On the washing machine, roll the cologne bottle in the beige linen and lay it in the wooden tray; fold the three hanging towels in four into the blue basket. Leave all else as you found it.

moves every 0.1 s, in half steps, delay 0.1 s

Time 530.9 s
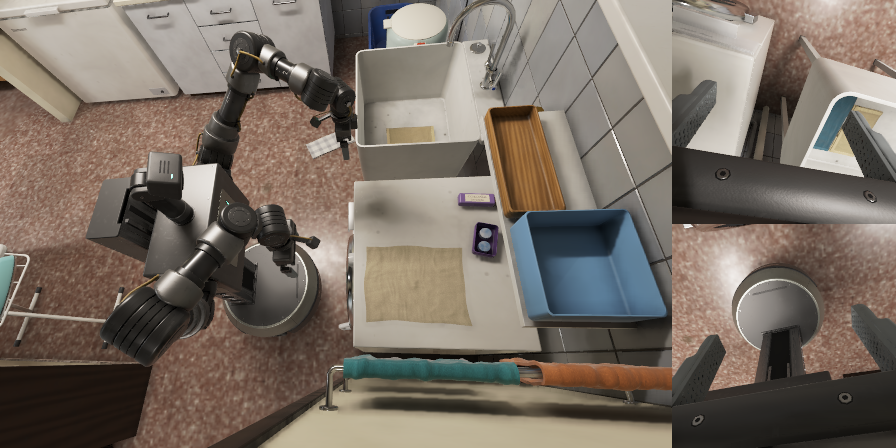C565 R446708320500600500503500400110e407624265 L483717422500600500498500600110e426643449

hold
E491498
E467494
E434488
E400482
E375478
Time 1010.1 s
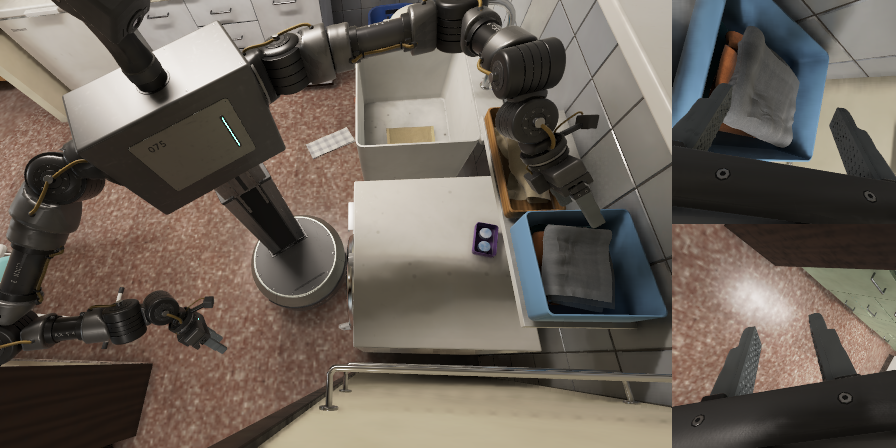C565 R389732261541583462561444443043e299655264 L599643314558561445498434425086e552610412

R500500500500500500507 L440486474491508509503
L437488471491508509500
R498500501500500500507 L437488471489508509503
L438492473491508509500
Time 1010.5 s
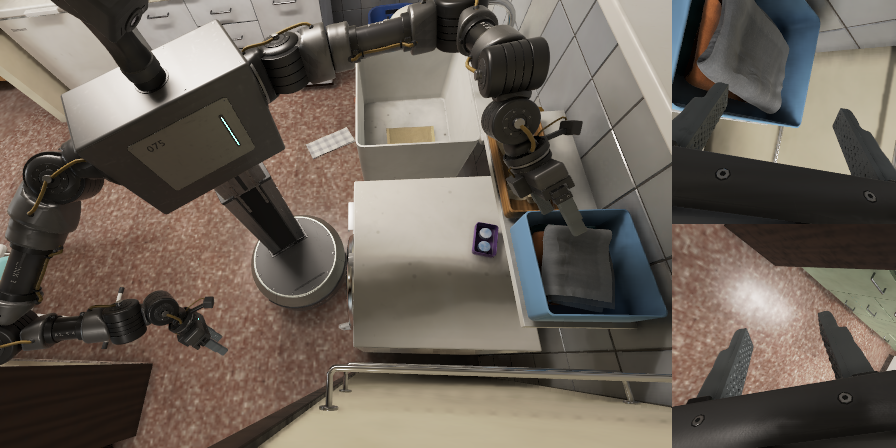C565 R389732261541583462561444443058e299655264 L587641309551560439499429429092e552610411

R498500501500500500508 L438496475490508507503
L438498475490510507500
R501498502500500500507 L437504476490510507500
L434508475490512507500
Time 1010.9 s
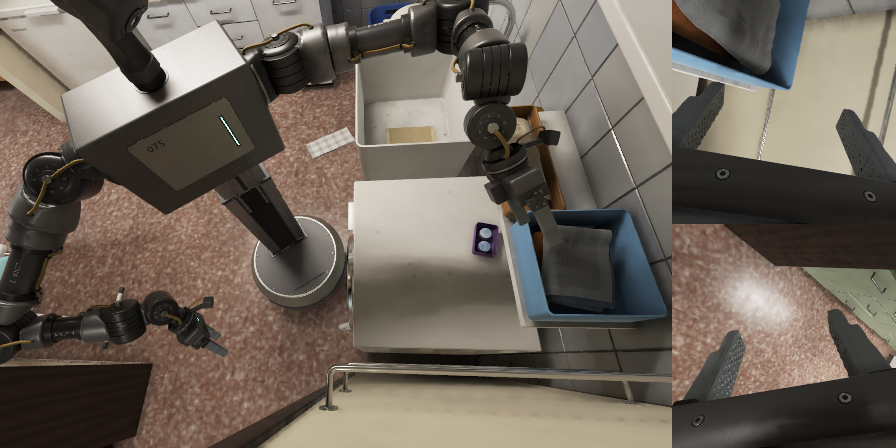C565 R389732261541583462561444443073e299655264 L575640304545558432498425434098e552611411

R500500500500500500508 L429514473490512507505
L426516472490512507500e499506498
R499500498500500500507 L427516474490512507500
L429514475489512505500
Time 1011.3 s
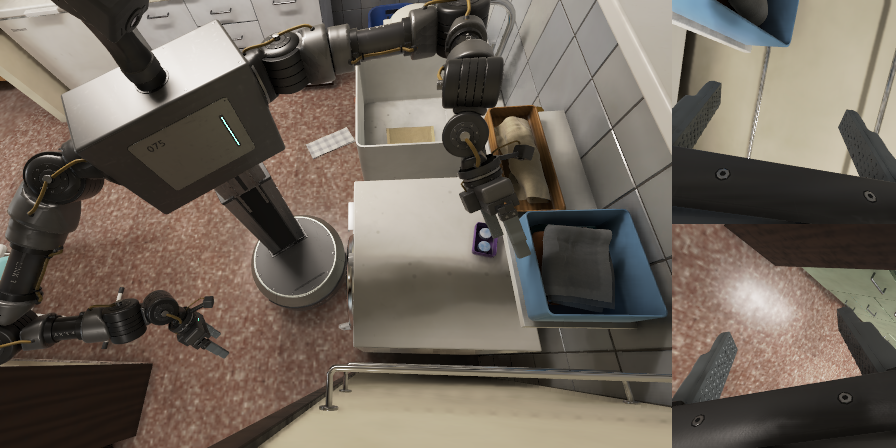C565 R389732261541583462561444443088e299655264 L562642299537555425497420439103e552613409

R500500500500500500508 L436516478489512505505
L444514481491510504500
R501500502500500500507 L457512486493508503500
L469508490
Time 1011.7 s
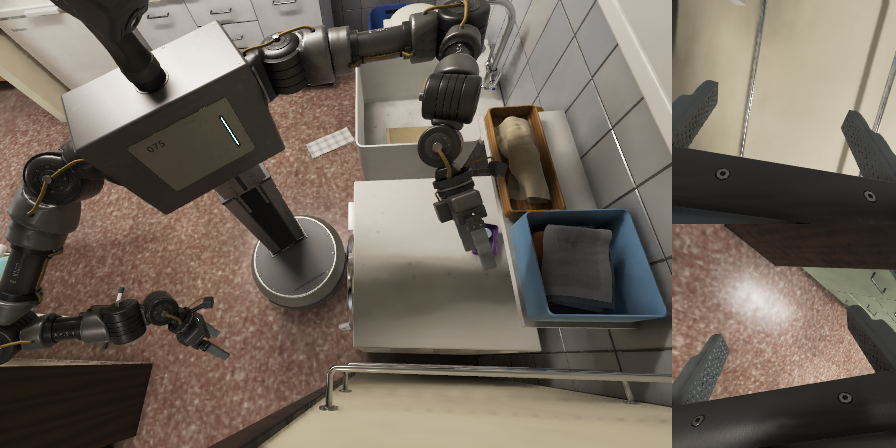C565 R389732261541583462561444443103e299655264 L549645294530551419496416445108e553615408

L482506495
L492500497498502501500
hold
hold
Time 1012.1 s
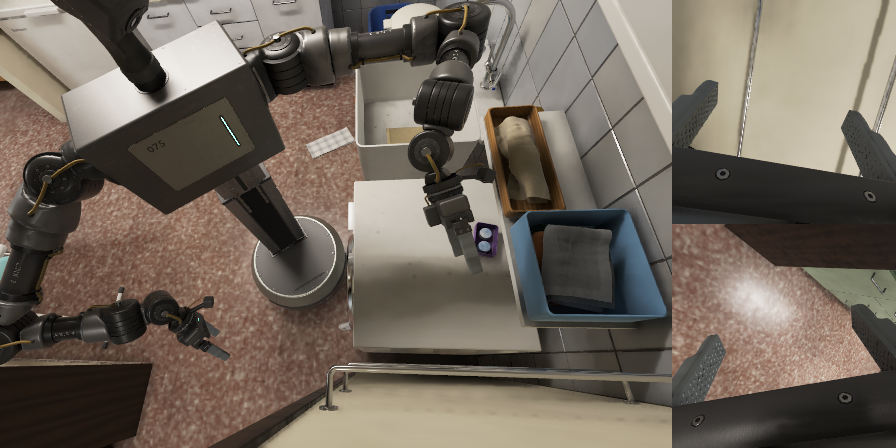C565 R389732261541583462561444443110e299655264 L545646293528550418495415447108e553616407

L501500502
hold
hold
hold
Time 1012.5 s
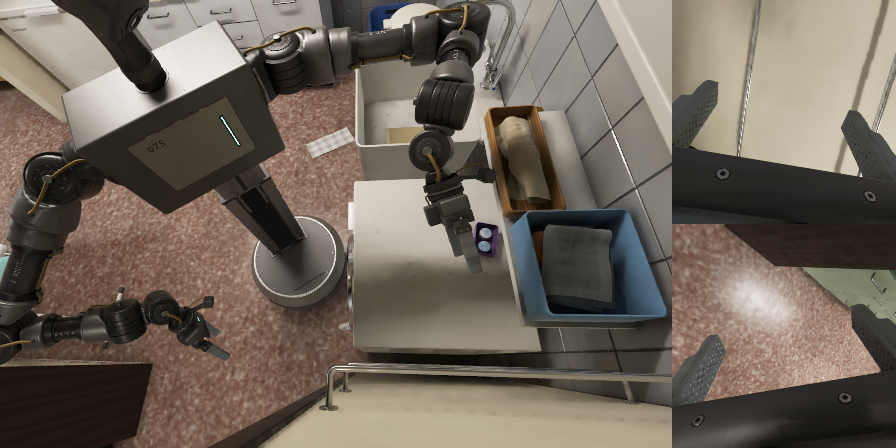C565 R389732262541583462561444443110e299655264 L545646293527549417495415448108e553616407

hold
hold
hold
hold
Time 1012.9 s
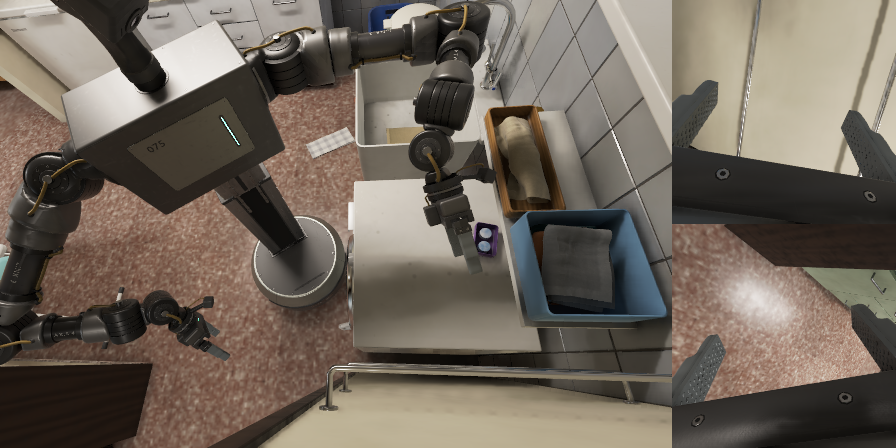C565 R389732261541583462561444443110e299655264 L545646293527549417495415448108e553616407

hold
hold
hold
hold
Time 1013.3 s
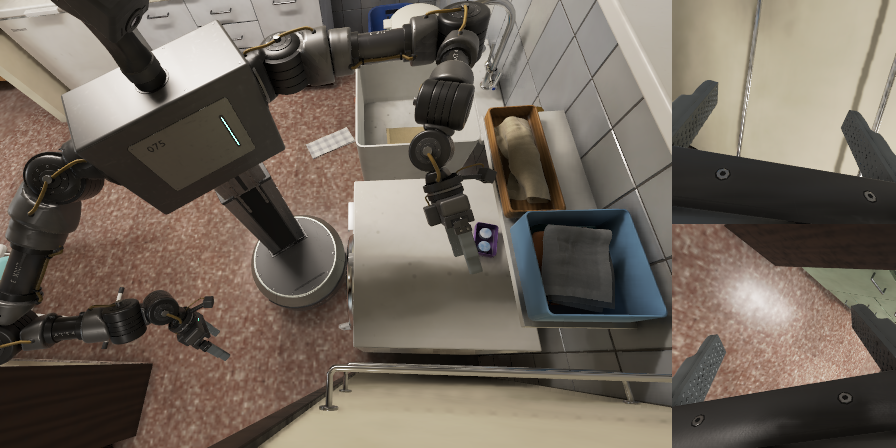C565 R389732262541583462561444443110e299655264 L545646293527549417495415448108e553616407

done
